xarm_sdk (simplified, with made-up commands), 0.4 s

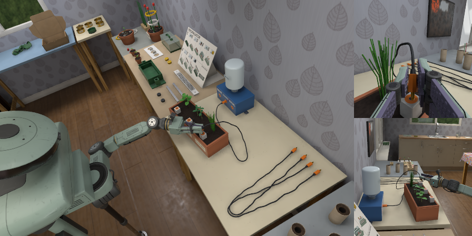R 730 108 170, 75 -66 1, -66 -75 1, 13. Base. Camera 493 -573 1001, 14 69 -71, 90 -39 -20
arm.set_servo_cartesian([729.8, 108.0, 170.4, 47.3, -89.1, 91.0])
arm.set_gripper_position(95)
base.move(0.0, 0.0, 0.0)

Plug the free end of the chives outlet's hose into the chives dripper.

arm.set_servo_cartesian([730.3, 108.2, 152.4, 113.7, -88.7, 24.5])
arm.set_gripper_position(0)
